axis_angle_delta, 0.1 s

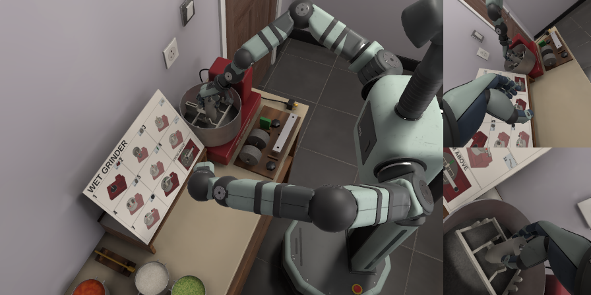R 617 -263 996, -1 -2 -100, 99 -11 -1, 37, tips 13 14 105, 18 62 105, 3 64 105, -10 58 103. L 564 151 1145, 1 0 -100, -17 98 0, 45, tips 12 -11 104, 18 -68 106, 3 -68 105, -10 -69 102. Base. Camera 450 640 2085, 8 -55 -83, -100 -9 -4

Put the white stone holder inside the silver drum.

right position: 0.0 0.0 1.4; gripper: 4.2; thumb: 0.0 -0.4 0.0; index: 0.0 0.5 0.0; middle: 0.0 0.5 0.0; ring: 0.0 0.6 0.0
left position: 0.0 0.0 0.0; rotation: -0.99 -0.07 0.10 0.1; thumb: 0.0 0.0 0.0; index: 0.0 0.0 0.0; middle: 0.1 0.0 0.0; ring: 0.0 0.0 0.0
base: 0.0 0.0 0.0
